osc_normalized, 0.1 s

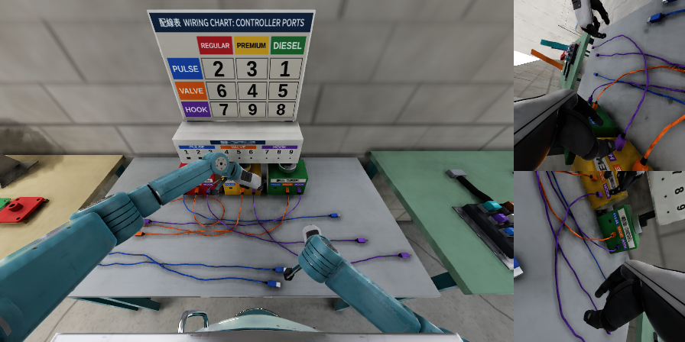R 322 -196 90, -9 -43 -90, 99 3 -11, 15, tips 15 25 124, 15 68 125, 7 43 74. L 556 16 111, 41 -7 -91, 17 98 0, 17, tips 16 -25 125, 15 -70 125, 6 -44 72. Base. Head 0 46. Camera 119 0 663, 69 0 -72, 0 -100 0

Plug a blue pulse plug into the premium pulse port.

[-0.034, 0.131, -0.029, 0.013, -0.031, -0.018, 0.68, 0.000, 0.000, 0.000, 0.000, 0.000, 0.000, 0.000, 0.000, 0.000, 0.000, 0.000, 0.000, 0.000, 0.000, 0.000, 0.67, 0.000, 0.000, 0.000, 0.000, 0.000, 0.000, 0.002, 0.002, 0.008, 0.000, 0.000, 0.000, 0.000, 0.000]
